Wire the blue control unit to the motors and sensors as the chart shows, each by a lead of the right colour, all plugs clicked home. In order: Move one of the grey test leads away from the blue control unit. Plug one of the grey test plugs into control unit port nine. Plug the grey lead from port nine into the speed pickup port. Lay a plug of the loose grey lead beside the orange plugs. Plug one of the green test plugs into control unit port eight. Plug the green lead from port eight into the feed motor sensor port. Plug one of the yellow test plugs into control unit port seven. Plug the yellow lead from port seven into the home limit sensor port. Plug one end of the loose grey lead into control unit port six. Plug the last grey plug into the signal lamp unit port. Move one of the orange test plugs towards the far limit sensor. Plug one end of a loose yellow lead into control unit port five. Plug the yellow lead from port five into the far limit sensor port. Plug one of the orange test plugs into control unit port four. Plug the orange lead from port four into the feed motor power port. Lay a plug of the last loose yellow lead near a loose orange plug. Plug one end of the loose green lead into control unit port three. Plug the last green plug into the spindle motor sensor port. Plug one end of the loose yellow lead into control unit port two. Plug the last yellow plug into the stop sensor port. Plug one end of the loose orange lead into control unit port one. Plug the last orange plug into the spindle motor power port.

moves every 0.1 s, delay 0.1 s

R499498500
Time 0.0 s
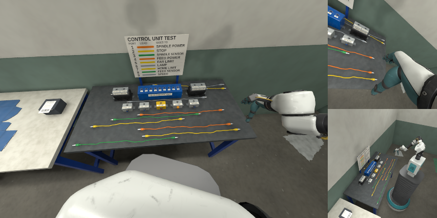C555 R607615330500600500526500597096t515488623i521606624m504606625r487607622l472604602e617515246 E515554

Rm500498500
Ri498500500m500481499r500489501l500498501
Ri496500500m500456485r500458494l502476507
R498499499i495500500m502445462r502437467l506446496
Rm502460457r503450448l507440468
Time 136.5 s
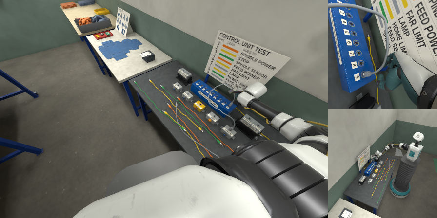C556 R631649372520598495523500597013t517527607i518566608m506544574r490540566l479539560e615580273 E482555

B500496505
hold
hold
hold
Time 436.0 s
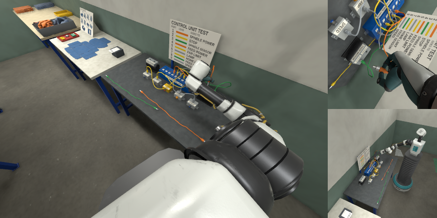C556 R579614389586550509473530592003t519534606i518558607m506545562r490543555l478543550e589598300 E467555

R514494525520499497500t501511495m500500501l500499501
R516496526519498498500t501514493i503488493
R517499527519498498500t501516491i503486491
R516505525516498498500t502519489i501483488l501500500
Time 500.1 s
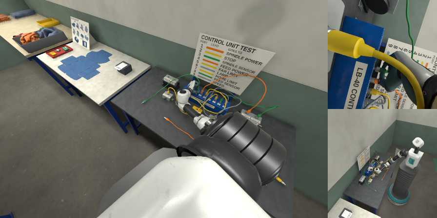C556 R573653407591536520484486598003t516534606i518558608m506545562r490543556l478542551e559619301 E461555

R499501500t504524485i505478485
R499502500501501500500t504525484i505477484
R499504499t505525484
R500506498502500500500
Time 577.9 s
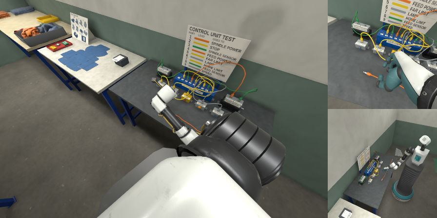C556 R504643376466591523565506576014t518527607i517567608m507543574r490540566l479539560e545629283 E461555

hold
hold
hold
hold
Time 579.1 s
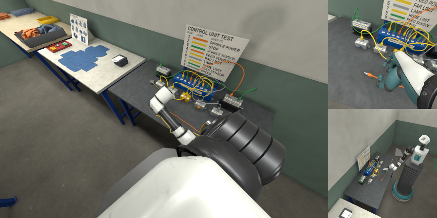C556 R500650380466591522565506576014t518527607i517567608m507543574r490540566l479539560e539629284 E461555

R487538516
R490533512
R494528507
R497521503
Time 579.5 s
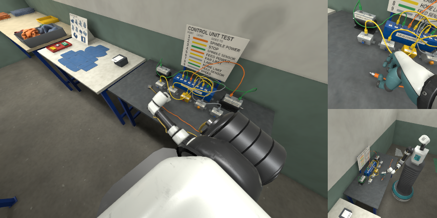C556 R495667387466591522565506576014t518527607i517567608m507543574r490540566l479539560e533629286 E461555

R499515500
R500508499
R500502498
hold
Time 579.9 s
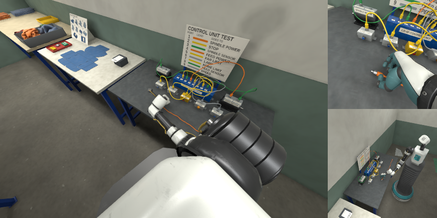C556 R495674388466591522565506576014t518527607i517567608m507543574r490540566l479539560e531629286 E461555

hold
hold
R496506499501501499500t500502499i501498499r500500499
R494513499t500506498i501495498m500500498r500500498l500500498
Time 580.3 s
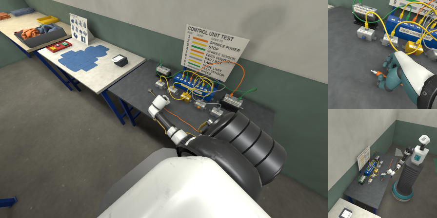C556 R494675388466591523565505575013t518527607i517567608m507543574r490540566l479539560e530629286 E461555

R495515499t500503499i500498499m500500499r500500499l500500499
R498512500t500506498i500495498m500500498r500500498l500500498
R499510499t500499500i500499500m500500501r500500501l500500501
R499507499t500502499i500496499m500500499r500500499l500500499
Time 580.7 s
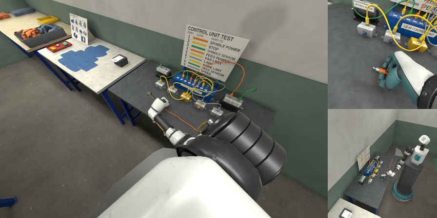C556 R493681388467591523566505575006t518532605i518562606m507543573r490540564l478539558e529629286 E461555

R500503499t500496502i500503502m500500502r500500502l500500501
hold
Ri499504502
R500500499t500504500i500497501
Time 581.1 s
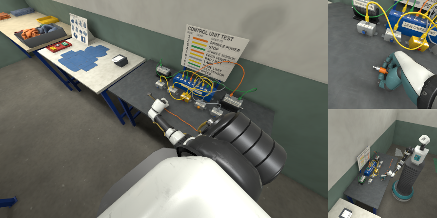C556 R493682388467591524566505575010t518529607i518564607m507543574r490540566l478539559e528629286 E461555

hold
Rt500505500i500496501
Rt500502500i500496501
Rt500502498i500496498m500500499r500500499
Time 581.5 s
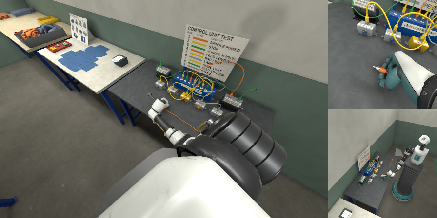C556 R493682389467591524566504575004t518533607i518561608m507543575r490540566l478539559e528629286 E461555

Rt501512493i502488493m500500497r500500497l501500498
Rt502521487i504481487
Rt503522487i504480487m500500497r500500497l501500497
Rt503522487i504479487m500500497r500500497
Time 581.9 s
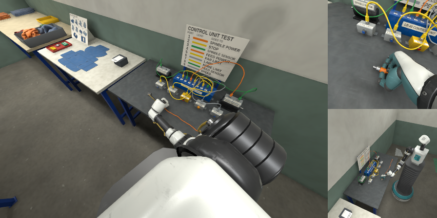C556 R493682388467591524566504575002t517535605i519559606m507543572r490540564l479539557e528629286 E461555

Rm500500497r500500497l500500498
Ri504479487m500500497r500500497l500500498
Ri504479486m500500497r500500497l500501498
hold
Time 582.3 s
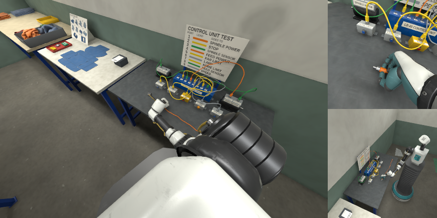C556 R493682388467591524566504575001t517535605i519559607m507543567r490540560l479540554e528629286 E461555

Rm500500497r500501497l500501498
hold
R499498499
R499497499m500501498r499501499l500501499
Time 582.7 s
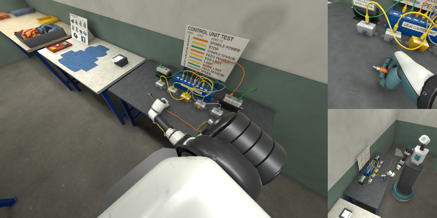C556 R493682388467591524566504575001t517535605i518559607m507543565r491541557l479541552e528629286 E461555

R499494499t503520488i504480487l500501499
R500492500t503516491i504484490m500501498r499501498l500501498
R500490500t502512494i502487493m500501498r500501498
R500490499t502509496i502490495
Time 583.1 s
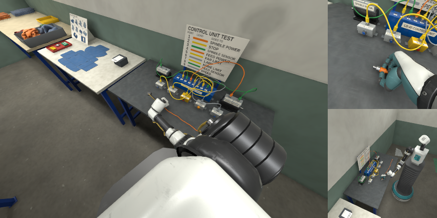C556 R493681388467591523566505575002t518535605i518559607m507545562r490542556l478542551e529629286 E461555

R499491499m500501500r500502500
R499492500r500501500
R499494500
hold
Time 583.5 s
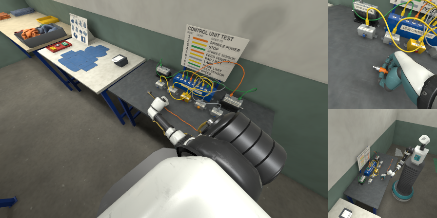C556 R493678388467591523566505575003t518534606i518559607m507546562r490543555l478542550e529629286 E461555

hold
hold
R503493496
R506487493
R510482491
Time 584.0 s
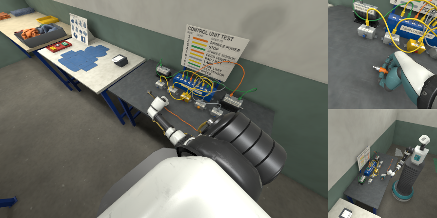C556 R494676387467591524566505575003t518534606i518559607m507546562r490543555l478542550e531629284 E461555

R512478490
R514475493499498497500
R516473496498497493500
R518471502497495489500
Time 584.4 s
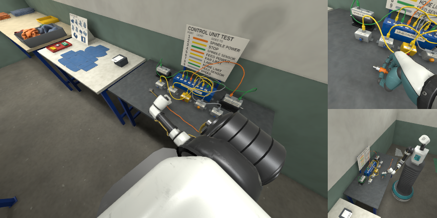C556 R499667385469592522565503576003t518534606i518559607m507546562r490543555l478542550e536630284 E461555

R521469506496494485500
R521470508496493483500
R521472508496493483500
R522473508496493483500
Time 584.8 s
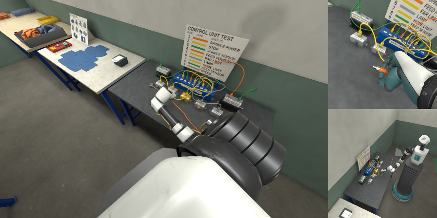C556 R508657386485598516558496581003t518534606i518559607m507546562r490543555l478542550e539628289 E461555

R522474507496493483500
R521476507496493483500
R521477507495493483500
R522478508495493482500
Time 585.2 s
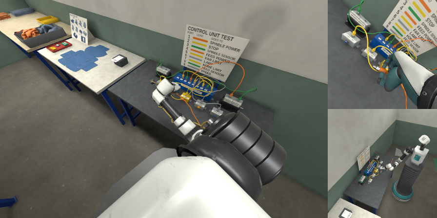C556 R518647389507599509548488587003t518534606i518559607m507546562r490543555l478542550e541625296 E461555

R522480507496493483500
R521481507496493483500
R522482507496493483500
R522483507496493483500
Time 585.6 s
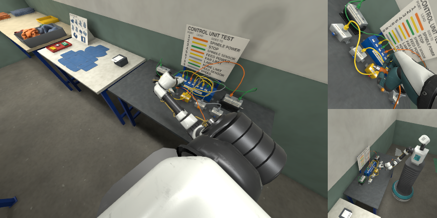C556 R530638393534594504533484593004t518534606i518559607m507546562r490543555l478542550e544621303 E461555

R521484507496492483500
R521484507496492483500
R522484506496493483500
R522484506496493483500
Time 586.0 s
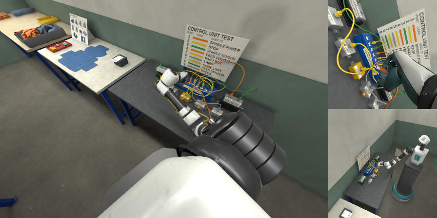C556 R539632395553585503520484597004t518534606i518559607m507546562r490543555l478542550e547620305 E461555

R522485506496493483500
R522485506496493483500
R522485506496493483500
R523484506496493483500
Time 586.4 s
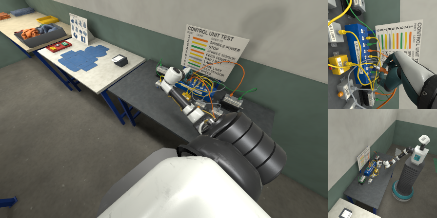C556 R550624399574567505505487599004t519534606i518559607m507546562r490543555l478542550e554616307 E461555

R523484506496493483500
R522484506496492483500
R522484505496493484500
R519484505497494486500
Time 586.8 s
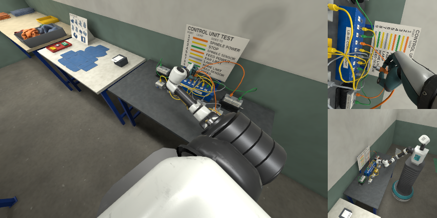C556 R560619402586550509493493600004t519534606i518559607m507546562r490543555l478542550e560614308 E461555

R515487504497495489500
R508492502498497493500
hold
R499498499
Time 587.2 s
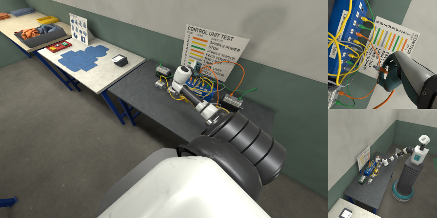C556 R566614404592536514485500599004t519534606i518559607m507546562r490543555l478542550e566610308 E461555

hold
hold
B501500500
B507499500
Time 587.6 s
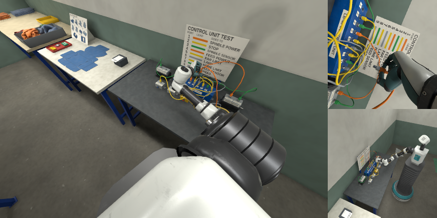C556 R566613404592536514486500599004t519534606i518559607m507546562r490543555l478542550e567610308 E461555

B515497500
B524495501
B532493501
B539491501
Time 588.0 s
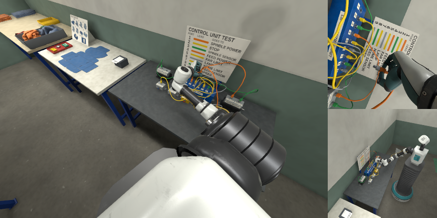C555 R566613405592536514486499599004t519534606i518559607m507546562r490543555l478542550e564611312 E461555

B543491501
Rt499510495i502490494r500500501l500500501 B546490501
B548490501
B548490501
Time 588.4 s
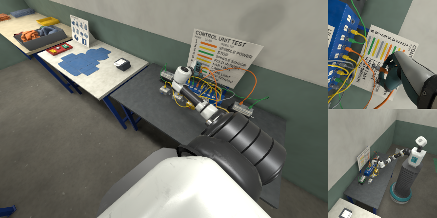C556 R567614404592536514486500599004t518534606i518559607m507546562r490543556l478542550e566610310 E461555

B546490501
B543491501
B538492501
B532493500
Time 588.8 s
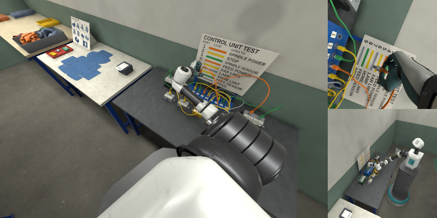C556 R567614403592536514486500599003t518534606i518559607m507546562r490543556l478542551e566610309 E461555

B524495500
B515497500
hold
hold
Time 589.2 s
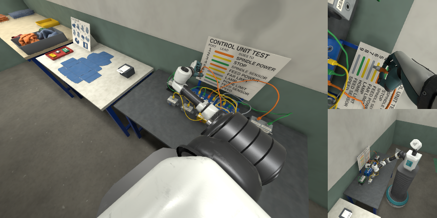C556 R567614403592536514486500599004t517534606i518559607m507546562r490543556l478542551e568610306 E461555

hold
hold
hold
hold
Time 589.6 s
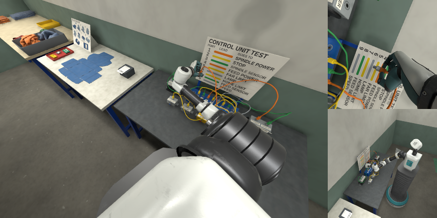C556 R566613404592536514486499599004t517534606i518559607m507546562r490543556l478542551e566610309 E461555

hold
hold
hold
hold
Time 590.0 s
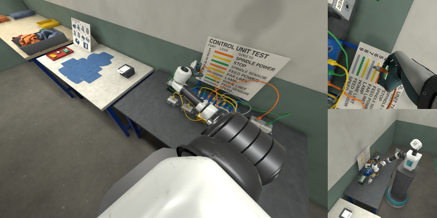C556 R566614404592536514486500599004t517534606i518559607m507546562r490543556l478542551e567610308 E461555

R500509499
R501521499
R501533499
R500539499
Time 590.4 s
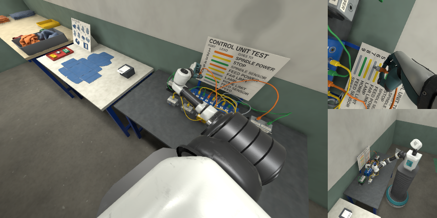C556 R567620404592536514486500599004t517534606i518559607m507546562r490543556l478542551e565613306 E461555

R500543499
R499543499
R499539499501499500500
R499533499
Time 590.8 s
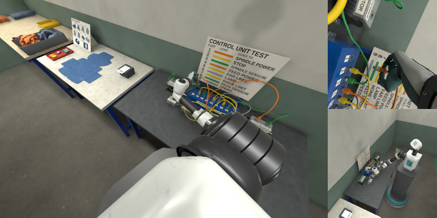C556 R567636404593536513486500599004t517534606i518559607m507546562r490543556l478542551e561617302 E461555

R500524499
R500515499500500500500
R499507499
hold
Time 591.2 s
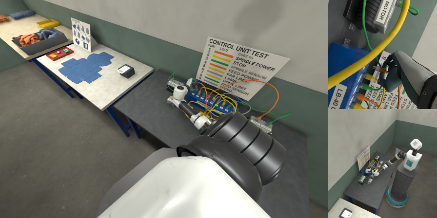C556 R567648404593535514485499599003t517534606i518559607m507546562r490543556l478542551e557619300 E461555

Rt502512495i502489495
hold
hold
R500501500
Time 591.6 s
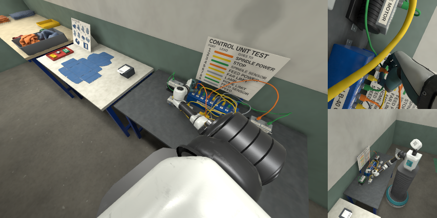C556 R567648404592535514485499599003t518534606i518559607m507546562r490543556l478542551e557619300 E461555

R500504500501500500500
R500505500
R500505500501500500500
R500504500
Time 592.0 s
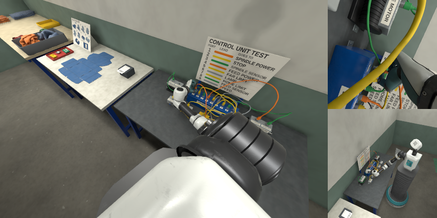C556 R567650404592535514485498599003t518534606i518559608m507546562r490543556l478542551e556620300 E461555

R500503499
R500502499
R500502499
R499502499t502513493i503487493m500499501
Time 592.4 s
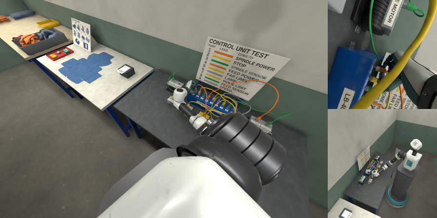C556 R567652404592535515485497599003t517534606i518559608m507546562r490543556l478542551e555620301 E461555

Rt502515492i503485492
Rt503517490i502483489
Rt503519489i499481488
R500501498500500500500t504522487i503479486
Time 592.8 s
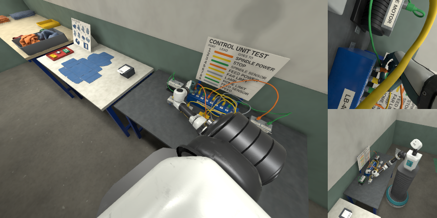C556 R567653405592535515485497599002t516535606i519559607m507545563r490543556l478542551e555620301 E461555

Rt505524485i505478485
hold
R500498499500500500500
R500494500502500500500
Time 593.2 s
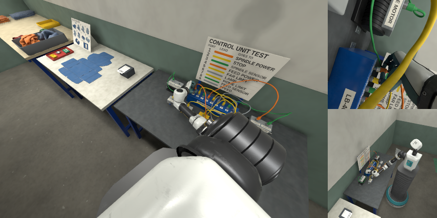C556 R567653404592535515485497599002t515535606i518559607m507545563r490543556l478542551e555620301 E461555

R501492501505499501500t506522486i505479486
R501493501508499502500t505519489i504482489m500501499r500501499l500500499
R501496500508499502500t504514492i503486492m500501498r499501498
Rt502511494i502489494
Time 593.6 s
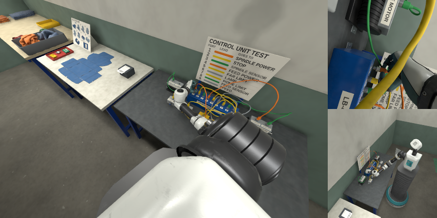C556 R568651405591536519484489598002t517535606i518559607m507545562r490544556l478542550e557620300 E461555

R500498499
Rm500500501r500500501
hold
hold
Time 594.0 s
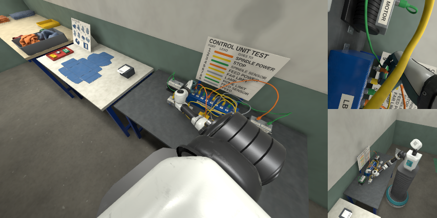C556 R568651405591536520484487598003t517534606i518559608m507546562r490544555l477542550e557620299 E461555

R499499498497501499500
R499500497493501499500
R499501498
R499502499498500500500
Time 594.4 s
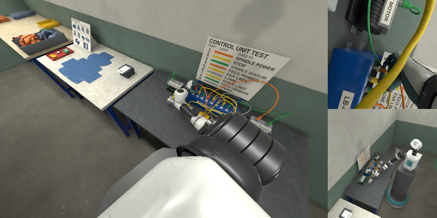C556 R568652405592536517485493599003t517534606i518559608m507546562r490544556l477542550e557620300 E461555

R499503499
R500503499
R500502499
Rt503514493i503486492r500499500l501500501
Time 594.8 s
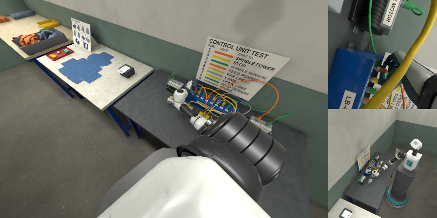C556 R568653405592536517485493599003t516534605i518559608m507546562r490544556l477542550e556620300 E461555

Rt503517492i503484491
Rt504519490i504482489
R500501499t504522487i504479486
R499498498t505524485i505477484
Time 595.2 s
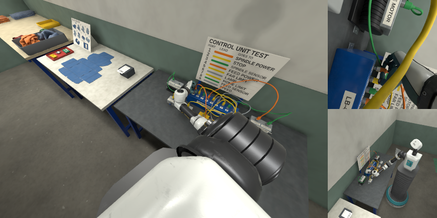C556 R568653405592536517485493599002t516535605i519559608m507546562r490543556l478542551e556620300 E461555

R498495498501500499500
R497494497503500499500
R496495496503500499500t504520488i504481488
R497496497502500499500t503516491i503484491m500500499r500501498l500501499
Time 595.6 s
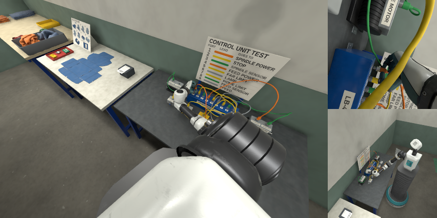C556 R567651404592535518485490598002t516535606i518559607m507546562r490543556l478542551e556620299 E461555

Rt502512494i502488494
Rr500501499
Rr500500501l501499501
hold
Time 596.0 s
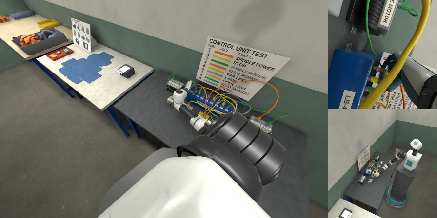C556 R567651404592535518485490598003t516535606i518559608m507546561r490544555l478543550e556620299 E461555

hold
Rm500499501
hold
R499499499499500501500
R499500499497500503500
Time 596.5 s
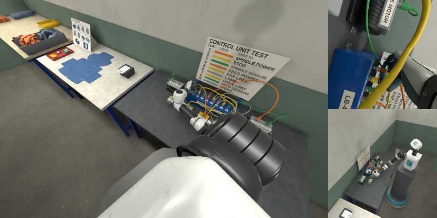C556 R567651404592535518485490598002t516535606i518559608m507545562r490544556l478542551e556620299 E461555

R499501499
R500502499
R500503499
R500502499
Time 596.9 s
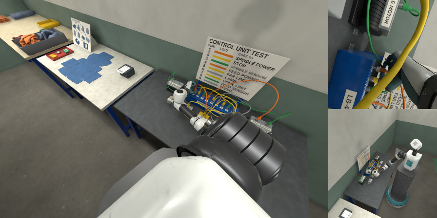C556 R567653404591538517485492599002t516535606i518559608m507545562r490544556l478542551e556620299 E461555

R499501499
Rt503513494i503487493
Rt503515492i503485491
Rt503518490i502482489
